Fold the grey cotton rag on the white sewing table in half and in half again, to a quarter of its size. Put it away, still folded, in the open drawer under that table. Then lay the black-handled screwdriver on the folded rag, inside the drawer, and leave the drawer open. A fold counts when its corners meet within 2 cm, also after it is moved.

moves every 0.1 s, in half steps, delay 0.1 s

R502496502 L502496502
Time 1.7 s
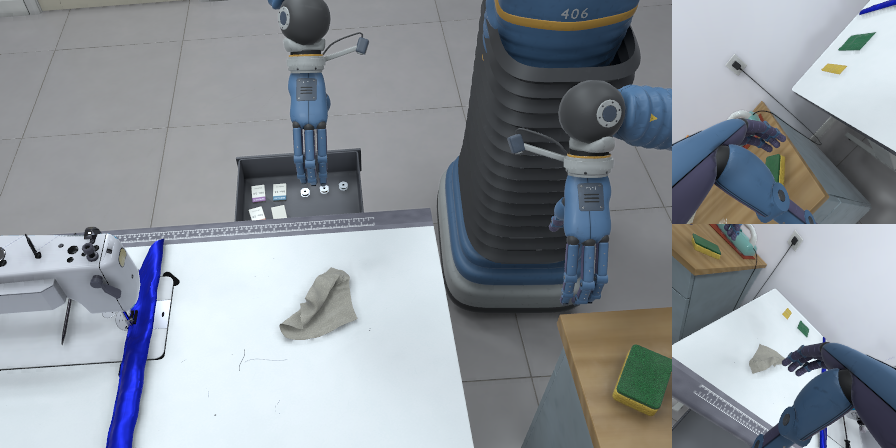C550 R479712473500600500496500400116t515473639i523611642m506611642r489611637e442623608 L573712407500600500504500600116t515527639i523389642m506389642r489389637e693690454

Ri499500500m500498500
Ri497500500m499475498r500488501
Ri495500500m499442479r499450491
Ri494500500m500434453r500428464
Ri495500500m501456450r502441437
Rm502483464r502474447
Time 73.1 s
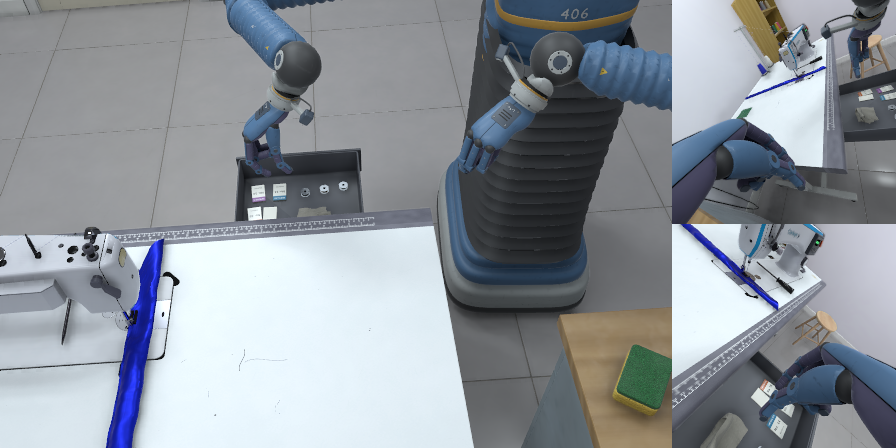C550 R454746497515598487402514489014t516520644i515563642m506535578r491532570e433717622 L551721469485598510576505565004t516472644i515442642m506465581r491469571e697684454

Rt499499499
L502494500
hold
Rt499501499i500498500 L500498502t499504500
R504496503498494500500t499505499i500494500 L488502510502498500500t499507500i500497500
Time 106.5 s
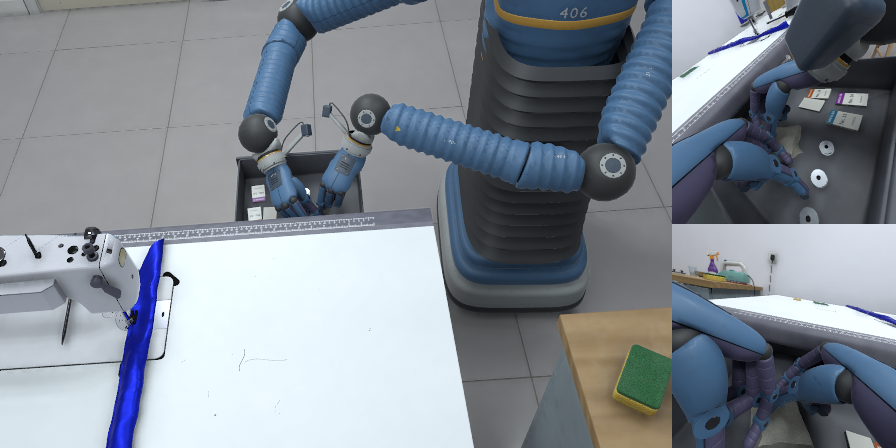C550 R474784492558579480491482402007t516524644i516557642m506534582r491531570e462755646 L480784511483596522548488587017t516482645i515435642m506466581r491469571e619745484

Rt499507500i500496498m500501497r500500499
Rt500513500i501491497m500500496r500500496
Rt500515500i501489496m500500496 Li500495501
Rm500500496r500500496
Rt499505499i500497500m501500496r500501496
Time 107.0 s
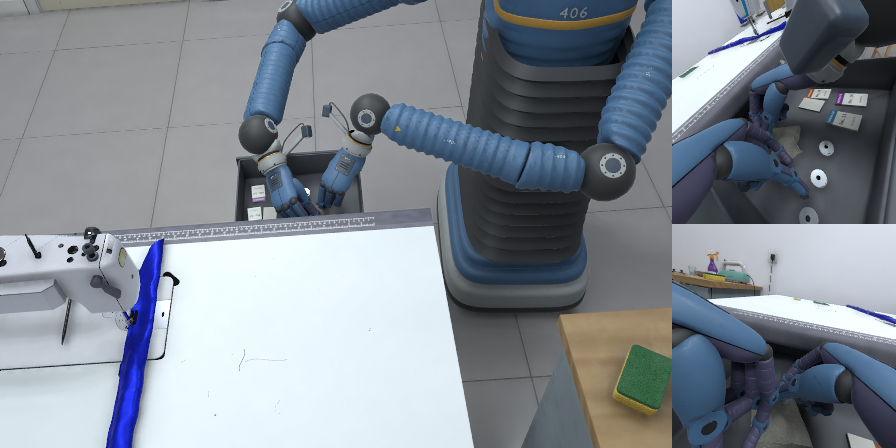C550 R474784492558579480491482402000t517534645i516549639m506534579r491531567e461755646 L480784511483596522548488587017t516482645i515435642m506466581r491469571e619745484

Rt498503499i500498500
R498488502500504500500t498500500i500501501r500500499e496492501 L502492500
R491474504502508498500t498493500i499507501m500499500r500499503e493486507 L504480499
R486466508504512499500t498487500i499513502m500500502r500499506 L507468497500504500500
R486466508506512499500t498486500i499512502m500500502r500500506 L509464497498510502500i500503499
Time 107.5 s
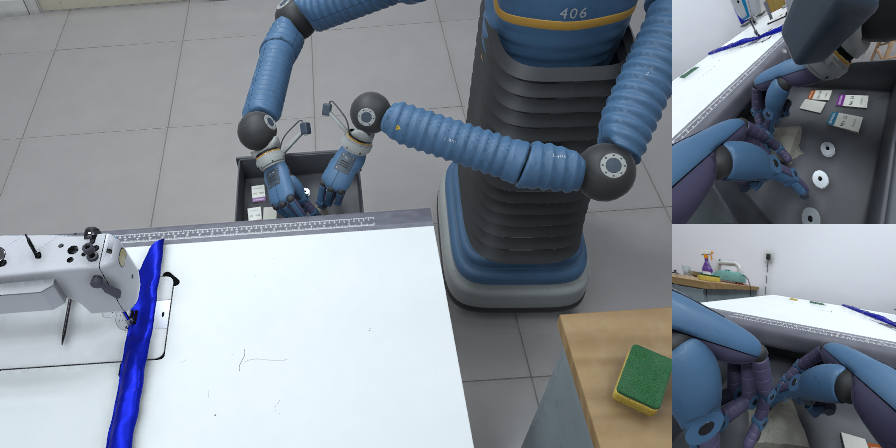C550 R472781492558579479487484402000t517530644i516554641m507534579r491531565e460753647 L480782510483596523548488587019t516482645i515430643m506466581r491469571e619745484

R489472504513516498500 L515456495495522503500i500504499
R492486501521522498500 L524450490493534503500e526466468
R494492499527528495500i500501500m500501500 L531446487491542503500e533458461
R494494501534532494500t499498499m500502501 L534448490489544502500e537462464
R492494501536532494500t499498499 L548458490491538504500e551476466
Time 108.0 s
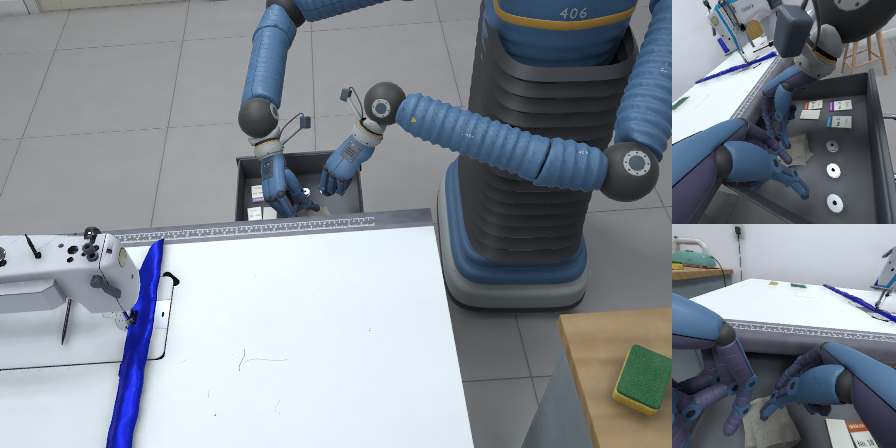C550 R469777493557580482467502406012t516521645i515564642m506533581r491531570e455745647 L486770508487597521570494571017t516482645i515433642m506466581r491469571e626737476

R492494501536534494500 L565466487493528507500e567486467
R492494499536534494500m500501500 L576474485495520507500e577496469
R490494498535534496500 L578478486495518507500e578498471
R490496498535534496500 L567484490495516505500e567498479
R490496500536534494500 L550488493497512504500e549498486
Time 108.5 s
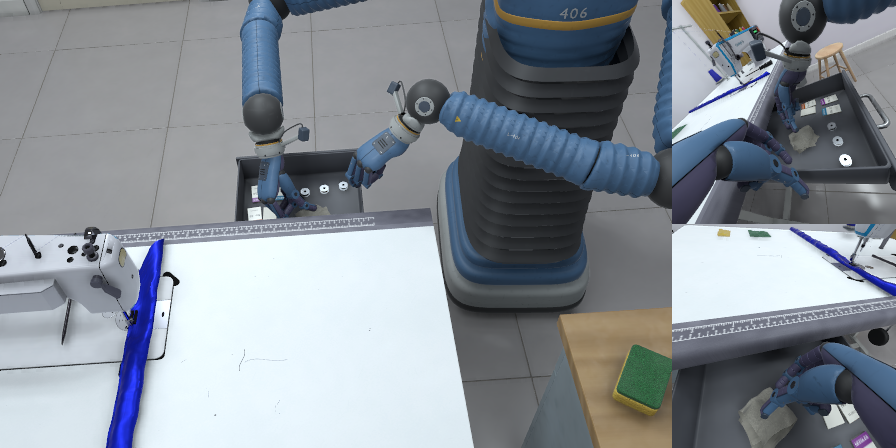C550 R466777493557582491441533426011t516523644i515564642m506534581r491531570e446734640 L503763504486598517585503553017t516482645i515434642m506466581r491469571e645733467

R490496500536534494500 L529492497498506502500
R490498500536534494500m500501501 L512496500
R488496498536532494500
R488496500536532494500
R492496501536532494500t499496498
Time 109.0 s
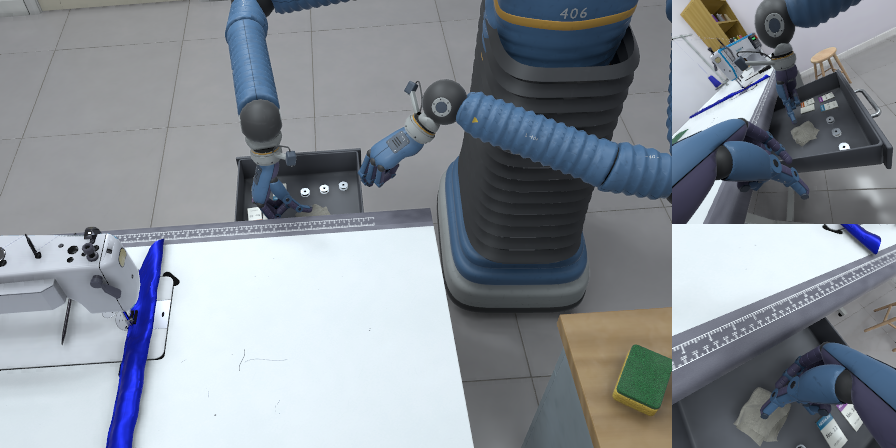C550 R463777493561580499426556462011t516523644i515564642m506534582r491531570e437724628 L508762503485598516587505550017t516482645i515434642m506466581r491469571e652732465

R492496501534530494500
R494496501527524497500
R496496501518516499500
R498496502510508500500
R500496502
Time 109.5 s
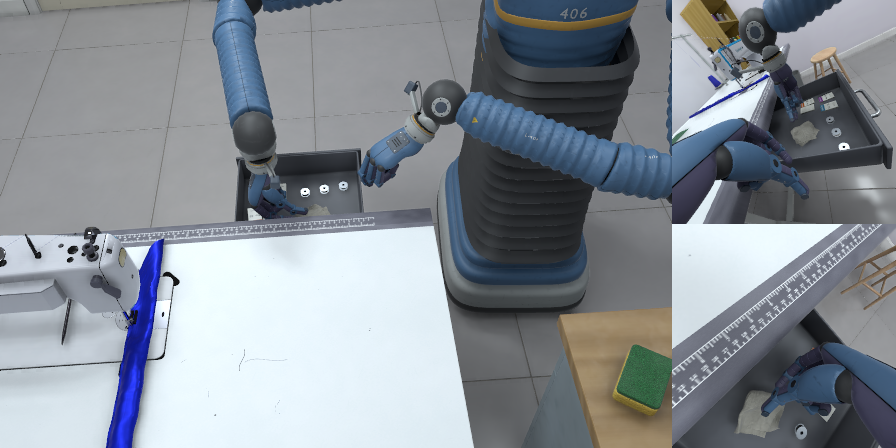C550 R461777493564577504423564494009t517525644i515564642m506534582r491531570e431715617 L508762503485598516587505549017t516482645i515434642m506466581r491469571e652732465

Rt499493498
R502496500500500500500 Lt499501499
R502496500
L502498500
hold
Lt499503499
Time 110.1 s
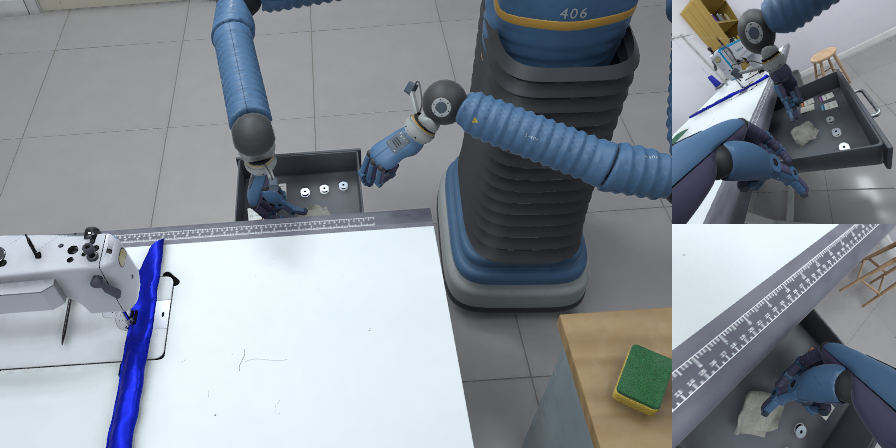C550 R461777493564577504423564495009t517525644i515564642m506534582r491531570e431715616 L508763503485598516587505550016t516480644i515434642m506466581r491469571e652732465

hold
hold
hold
hold
hold
hold
hold
hold
hold
hold
hold
Lm500500501
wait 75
Rt498493499
hold
hold
R504496501497498506500 L516492501
R508496501494496511500t499494499i500501500 L533488498502498500500
R512494500489492518500t499495498 L554480493502494502500e543486487
R514494501485490526500t499495498 L573476491502490502500e560454474
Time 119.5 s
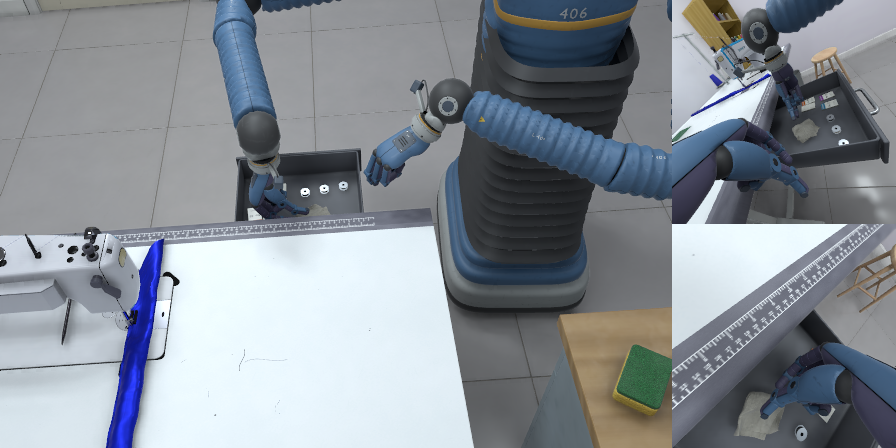C550 R462777493560580503420560491012t517522644i515565642m506534582r491531570e431715616 L513761502485597517586505551016t516480644i515434642m506466582r491469571e655733464

R516496501484488530500 L585472491502490500500e572454474
R518496499484488532500 L589474492502490500500e576478485
R518498499484488532500 L585474491502490500500e572494493
R516498501484488532500e499492506 L577476491502492500500e565496498
R516500503484486532500e499490508 L556480494502494500500e547496498
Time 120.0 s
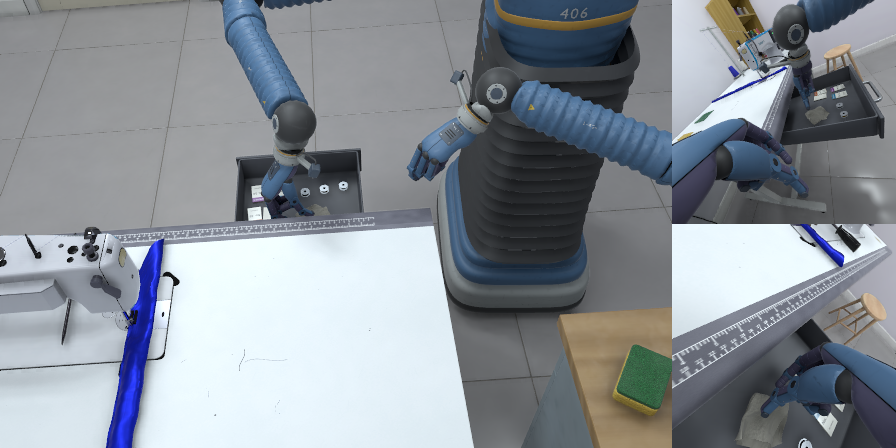C550 R464778492535594496409533475011t517524644i515565642m506534582r491531570e432715619 L534755499482597516581506559016t516480644i515434642m506466582r491469571e676725459

R516500503484486530500 L537486497500496500500e529496499
R514502502485488528500 L518492501
R510500502486490524500
R510506500491494515500
R510512500497498508500
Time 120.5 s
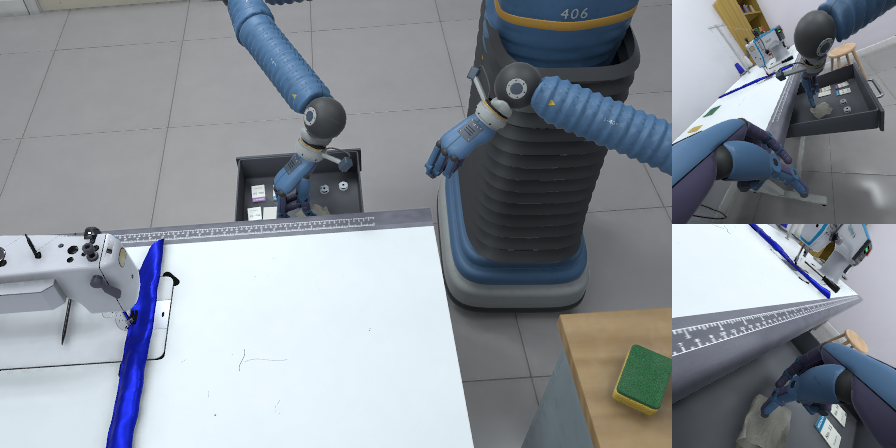C550 R466779491512598486408506462011t517524644i515565642m506534582r491531570e432713621 L541753499481597516579505561016t516480644i515434642m506466582r491469571e684724459

R506516501
R504518503t499493499 L502496500
R502510502m500500499
Rt498494499
Rt498495499
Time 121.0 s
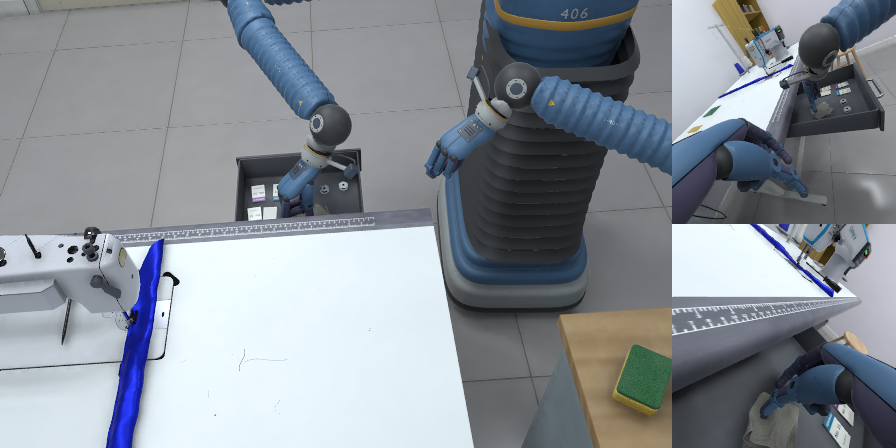C550 R467784491510598485408504462013t517522644i515565642m506534582r491531570e431713619 L541753499481597516579505560016t516480644i515434642m506466582r491469571e684724459

Rt497494500m500500499
Rt498501500i500498500
R504496501t499505500i500495500
R506498503t499505500i500495500
R508500503500500498500t499504500i500494500
R508500503t499504500i500496499e497492495
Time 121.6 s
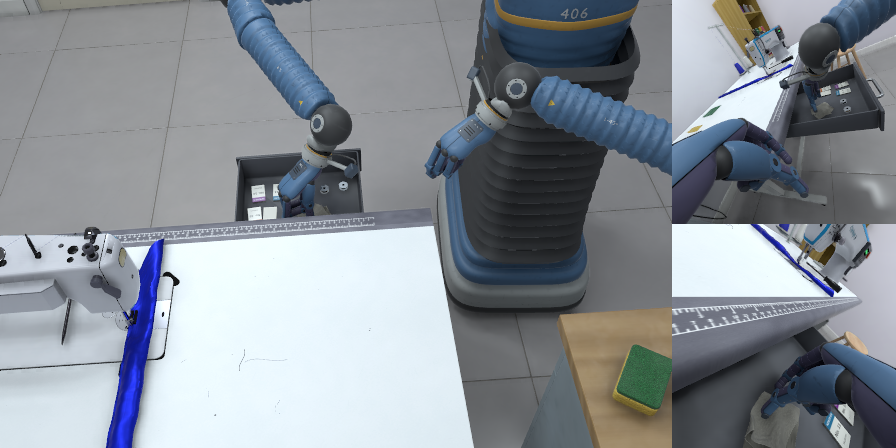C550 R467784491510598485408504462009t516524644i515561643m506534581r491531570e431713619 L541753499481597516579505560016t516480644i515434642m506466582r491469571e684724459

Rt500512500i501488496m501500497r500500497 L502498502
Rt499501500i500497499m501500500r500500501
Rt499498500i500501501r500500501
Rt498496499i499505502
Rt498496500
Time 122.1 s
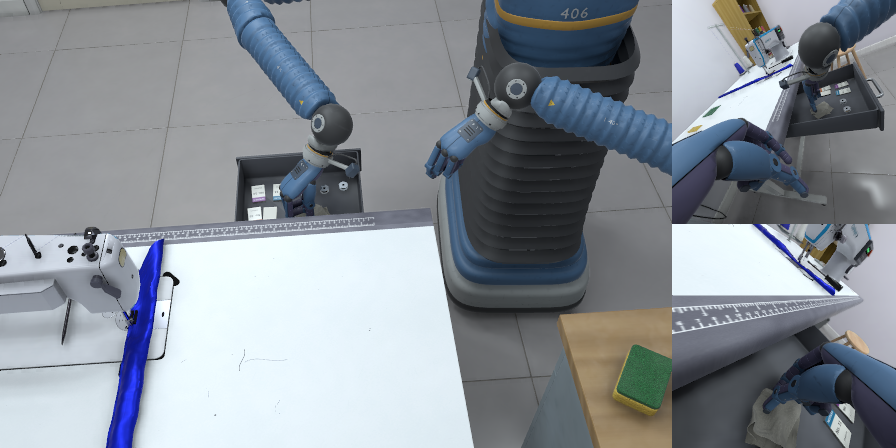C550 R468784492511598486408505462001t516529645i516555641m507534581r491531570e431712619 L541753499481597516579505560016t516480644i515434642m506466582r491469571e684724459

R502498502i500501500
R502498502500500502500t498501500i500498500 Lt499503498
R506498503496498511500t499502500i500497499
R509496506492498521500t499513500i501489496m500500497r500500498
R511496506489500528500t499502500i500498500m500500499r501500500
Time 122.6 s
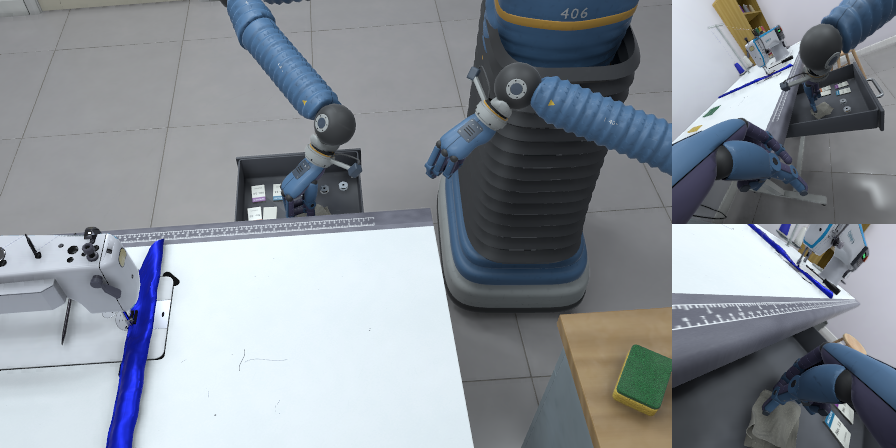C550 R469784492506598484408500461002t516528644i515555642m507534581r491531570e431712619 L541753499481597516579505560013t516478644i515434642m506466582r491469571e684724459

R511496506488500530500t499508499i501494498m500500499r500500499
R511496506489500526500t499515498i501488495m500500496r500500496
R509496506490500523500t499517498i501486494
R506496503493500515500t499511499i501492498m500500496r500500496
Rt499507499i501495499m500500496r500501496e498498489
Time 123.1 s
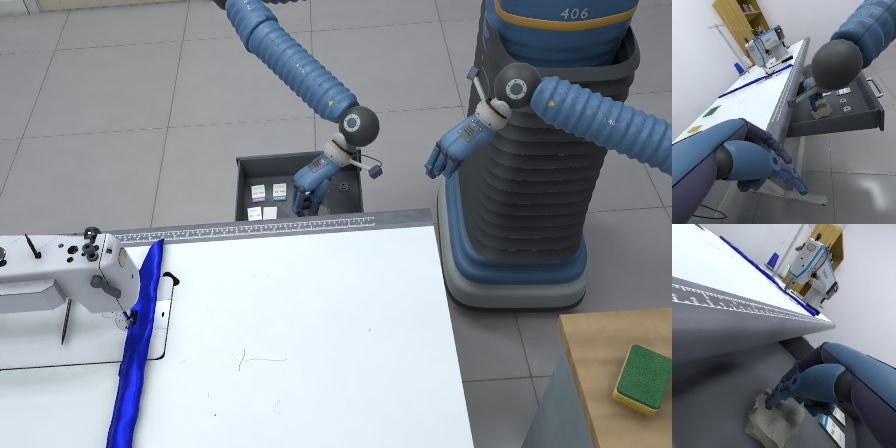C550 R470783492484595475411475462000t516535644i515548639m507535578r491531566e429708612 L541753499481597516579505560013t516478644i515434642m506466582r491469571e684724459

Rt499504500i500497500m500500496
R502498502t499503500i500498500m500500496r500501497
Rt499502500i500499500m500500496r500502498
Rt499501500i500499500r500501500
Rm500499497r500500502
Rt499505499i500495498r500499503
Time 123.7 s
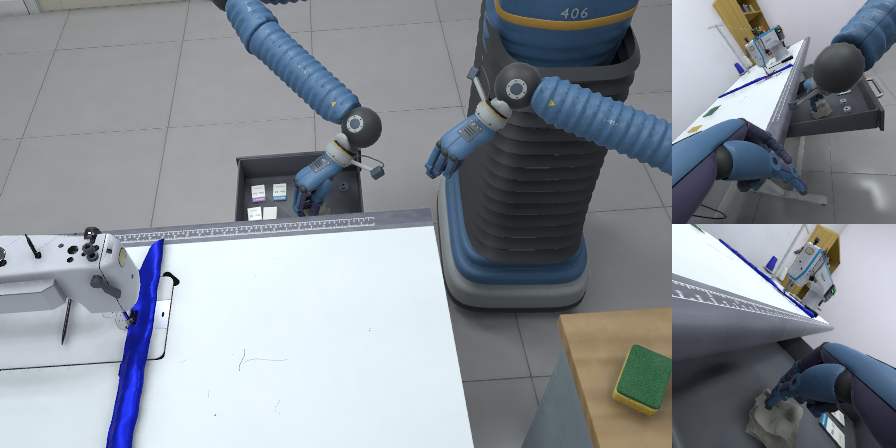C550 R470783492483595474411474462000t516534644i516549641m506536576r491534561e429708611 L541753499481597516579505561013t516478644i515434642m506466582r491469571e684724459

Rt499511499i501490496m501500496r499500500
Rt500513499i502489496r500501497
Rt500513499i502489496
Rm500500496r500501497
Rr500501498
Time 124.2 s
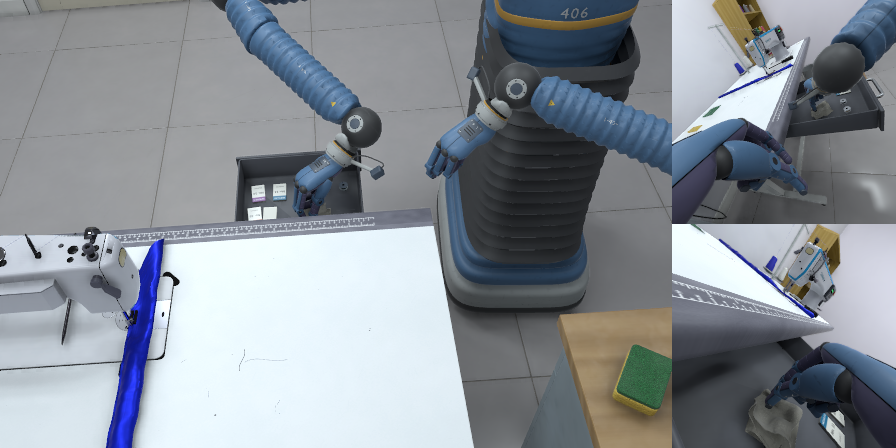C550 R470783492483595474411474462000t517536644i516548641m507536575r491534560e429708611 L541753499481597516579505561013t516478644i515434642m506466582r491469571e684724459

Ri501488495r500501498
Rm500500496r500501499
hold
Lt499506499
R500496502500500498500t500513498
R500492502501500492500m501500496
R497488504505500485500
R495480503509502475500
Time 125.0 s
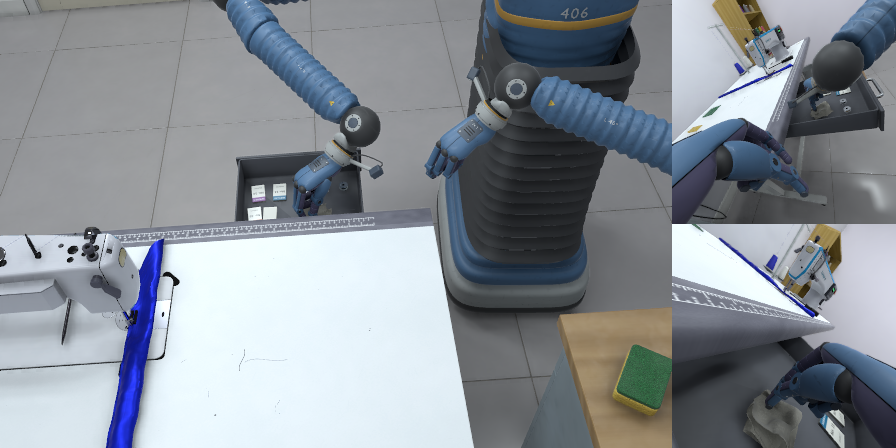C550 R470783492485596475411476462000t516535644i515547641m506536573r491536558e429709613 L541753499481597516579505560015t516480644i515434642m506466582r491469571e684724459

R495474505510502467500t500514498i502488495m500500496
R495470505509500463500e520528548
R495470505509498463500t500514499e517522540
R493472505510496465500i502487495m500500496
R493472505511496463500
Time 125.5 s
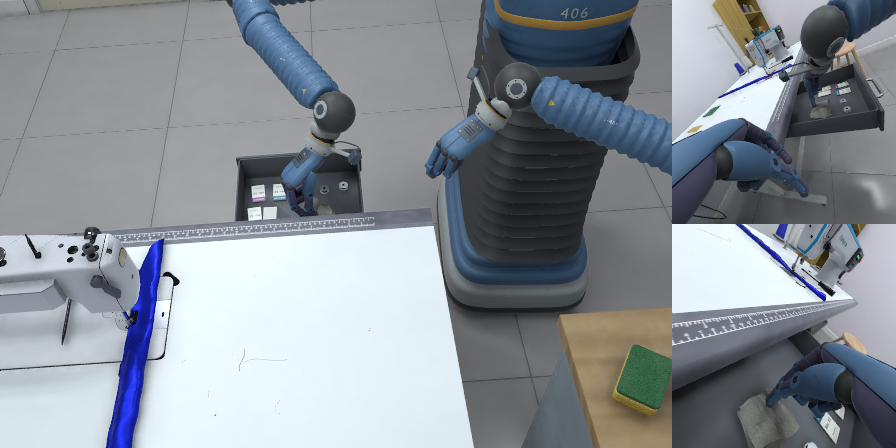C550 R470778494514598483408506461000t517537643i516548642m506536572r491536558e434717625 L541753499481597516579505561015t516480644i515434642m506466582r491469571e684724459

R493474507511496463500t499513498
R495474505511496463500m501501496
R495474505511494463500i501486493
R497480504507496475500
R499490504t499514498
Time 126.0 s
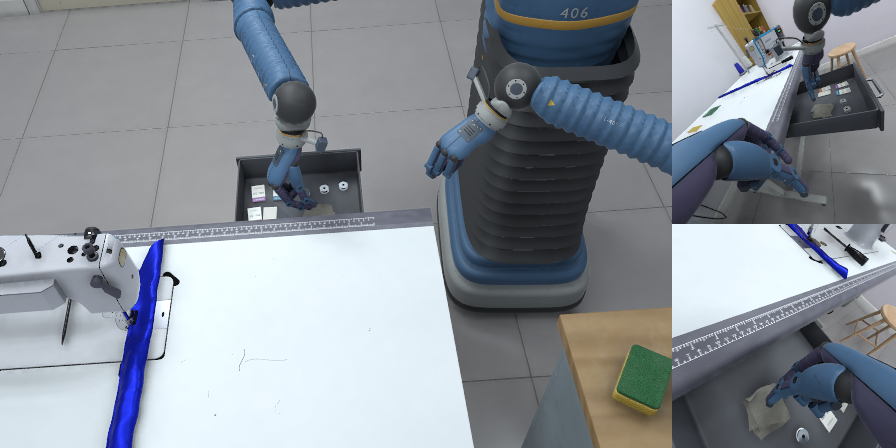C550 R469771495546588494418540460000t517538643i515548642m507537569r491536558e437722629 L541753499481597516579505560015t516480644i515434642m506466582r491469571e684724459

Rm500500497
hold
Rt499509499i502490495m500500498
Rt499495501i501504499m500500503r500498505
Rt499480501i499518501m500496506r500496509
Rt498475500i499523501m500499506r500498507
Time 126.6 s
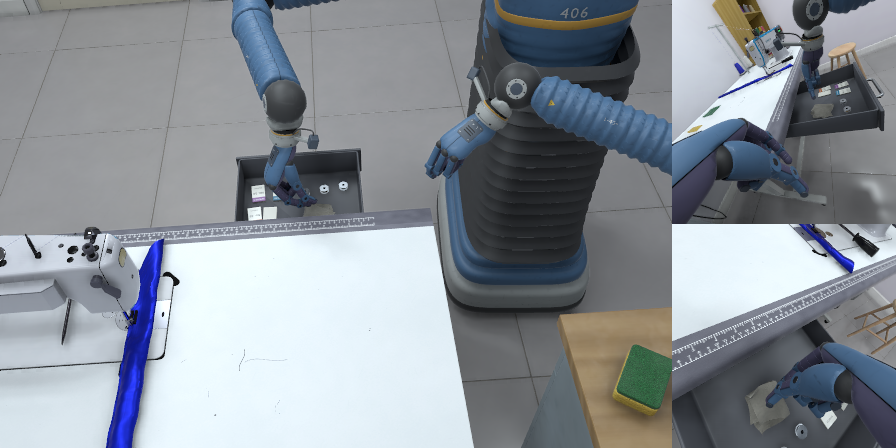C550 R469770496550586495420544460000t517536644i515548642m507537570r491535559e437722630 L541753499481597516579505560015t516480644i515434642m506466582r491469571e684724459

Rt498480499r500499507
Rm500500504r500499505
Ri501501500m500499505
Rm500500504 Lm500500499
R502498502500502502500m500501504
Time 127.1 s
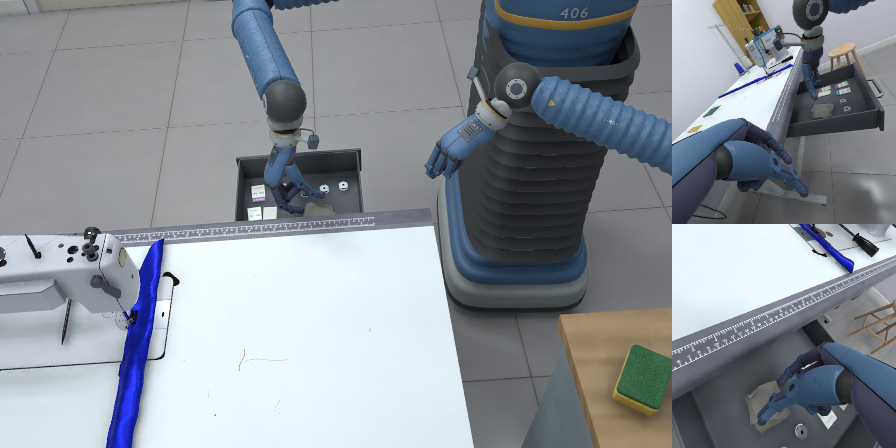C550 R469770496550587495420544460022t517515644i514571643m506533577r491531571e437722630 L541753499481597516579505560015t516480644i515434642m506466582r491469571e684724459

R502500502501504508500
R501506504499510516500
R499510506500514524500i500499499
R499514508499518530500
R499516506498518532500
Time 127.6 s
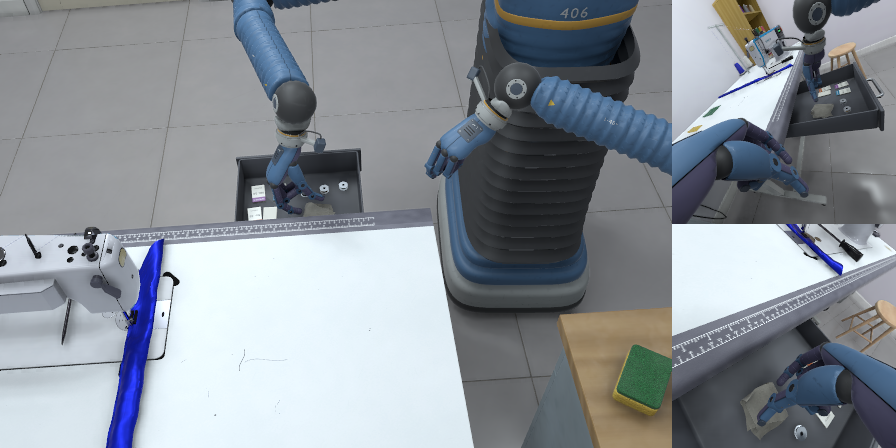C550 R468772496540591492413535466023t517515644i515570642m506534579r491531571e436721629 L541753499481597516579505560015t516480644i515434642m506466581r491469571e684724459

R501516506500518533500e479466468
R501516506500518533500t499497500
R501514504499516526500
R499512504499510518500
R499510504500506510500
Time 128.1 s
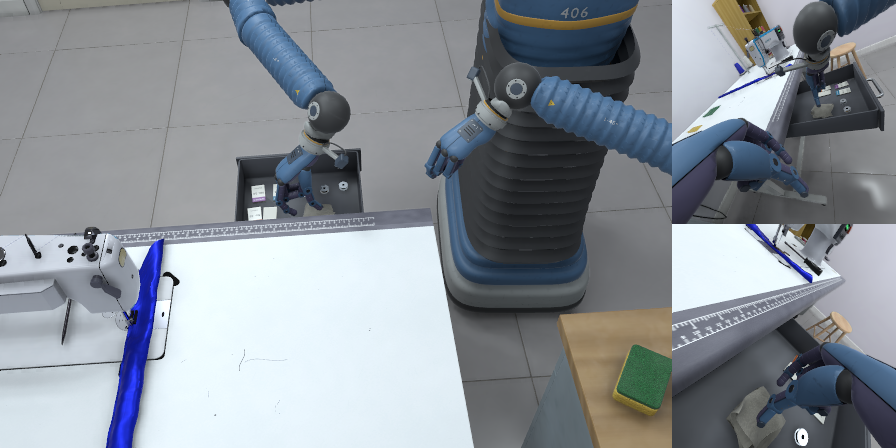C550 R466778497511599487402509481024t516513644i515570642m506534580r491531571e432714621 L541753499481597516579505560015t516480644i515434642m506466581r491469571e684724459

R501516504
R502518502m501500500
R502518500t499500500
R500512500
Rt498500500
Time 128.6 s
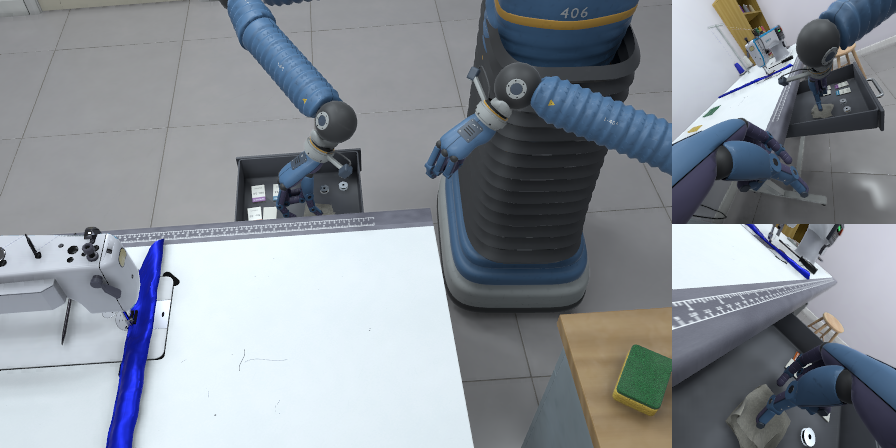C550 R466783497507599487401504483025t517512644i515570642m506534580r491531571e431712618 L541753499481597516579505561015t516480644i515434642m506466581r491469571e684724459

R502498502
Rt498501500
Rt497501500
R502498502t498503500i500497501
R504498503500500498500t498504500i500496500e498496498
R506498503t498504500i500495500e497492495
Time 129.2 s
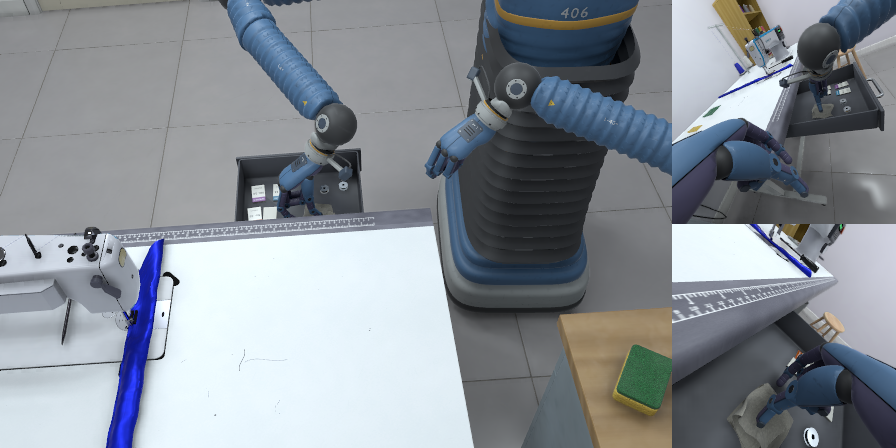C550 R466784497507599487401505483023t517513644i515568642m506534580r491531571e431713618 L541753499481597516579505560015t516480644i515434642m506466581r491469571e684724459

R508498501t498505500i500495500
R510498502500498502500t498505500i500496500
R509496504499498508500t498505500
R511494504497500516500i500496499r500500499
R514494502495502526500t499510500i501490497m500499498r500501497
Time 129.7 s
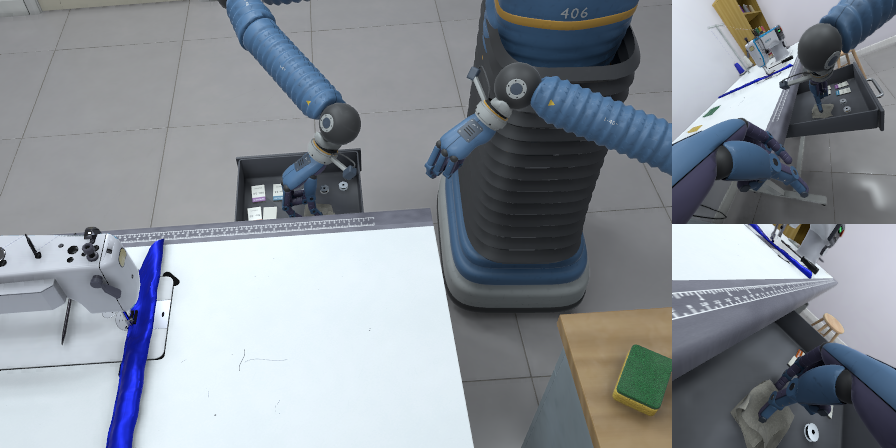C550 R467784498504599487402502483015t517519645i515562642m507535580r491531571e430711617 L541753499481597516579505560015t516480644i515434642m506466581r491469571e684724459

R514494502494500533500t498502500i500501500m500499501r500501500
R514494502493500537500t498504500i500499500m500499500
R510494502495500530500t498506500i500496499m500499497r500500497
Rt498505500i500495499m500500496
Rt499503500i500498500m500500496
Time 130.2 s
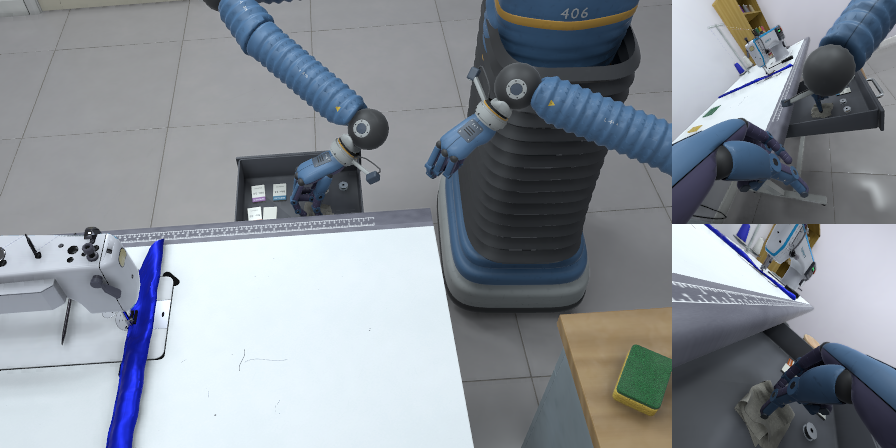C550 R469783498479596482404476484007t516524645i516556640m506535578r491532568e426700600 L541753499481597516579505560015t516480644i515434642m506466581r491469571e684724459

Rm501500496r500501497
R502496502i500500501m501499498r500501499 L502496502
R504498501t498504500i500496499
R506500501500500498500t498509500i500492498m500500496r500500498
R508500501501500496500t499510500i501491497r500501497e499496496
